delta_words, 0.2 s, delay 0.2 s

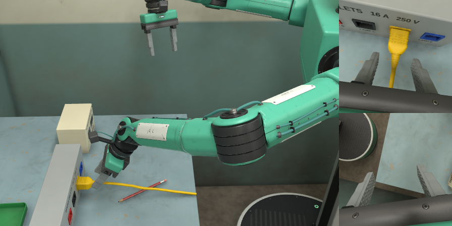R -21 552 1162, 13 96 -26, -90 0 -43, 70. L -217 826 858, -57 82 -1, -3 -1 100, 54. Camera 1709, 0 57 82, 100 0 0

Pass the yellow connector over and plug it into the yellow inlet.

R right 0 tipaway 0 L right 56 up 30 tipaway 0
